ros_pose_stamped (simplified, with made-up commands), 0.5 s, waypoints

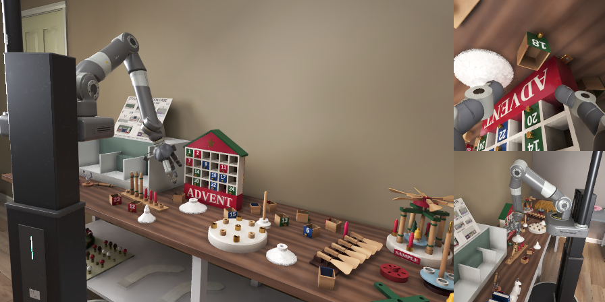R 446 -214 138, 22 -35 -91, 92 39 7, 61, tips 0 -43 176, 30 124 157, 0 41 178, -30 125 157. Base. Camera -847 -867 517, 95 28 -16, 29 -96 5
pose: {position: {x: 0.4459, y: -0.2139, z: 0.1376}, orientation: {x: 0.545, y: 0.811, z: -0.087, w: 0.192}}
gripper: {position: 0.0606}
thumb: {thumb_x: 0.0000, thumb_y: -0.0430, thumb_z: 0.1760}
index: {index_x: 0.0303, index_y: 0.1244, index_z: 0.1571}
middle: {middle_x: 0.0000, middle_y: 0.0409, middle_z: 0.1779}
ring: {ring_x: -0.0303, ring_y: 0.1250, ring_z: 0.1566}
base: {forward: 0.0000, left: 0.0000, turn_left: 0.000}

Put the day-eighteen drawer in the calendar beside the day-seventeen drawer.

pose: {position: {x: 0.4590, y: -0.1947, z: 0.1110}, orientation: {x: 0.624, y: 0.754, z: -0.094, w: 0.179}}
gripper: {position: 0.0616}
thumb: {thumb_x: 0.0000, thumb_y: -0.0435, thumb_z: 0.1753}
index: {index_x: 0.0303, index_y: 0.1236, index_z: 0.1580}
middle: {middle_x: 0.0000, middle_y: 0.0412, middle_z: 0.1779}
ring: {ring_x: -0.0303, ring_y: 0.1250, ring_z: 0.1563}
base: {forward: 0.0002, left: 0.0000, turn_left: -0.001}
